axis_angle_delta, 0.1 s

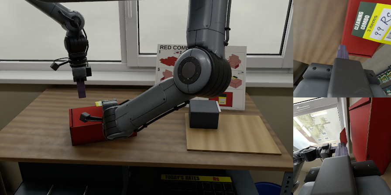R 317 -16 136, 100 2 -7, -7 0 -100, 0. L 437 70 136, 0 -1 -100, -100 -2 0, 0. Base. Camera -593 51 561, 89 -21 -41, -24 -97 -1

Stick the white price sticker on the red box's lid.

right position: 0.0 -0.2 -1.1
left position: -0.2 -0.5 -0.1
base: 0.0 0.0 0.0
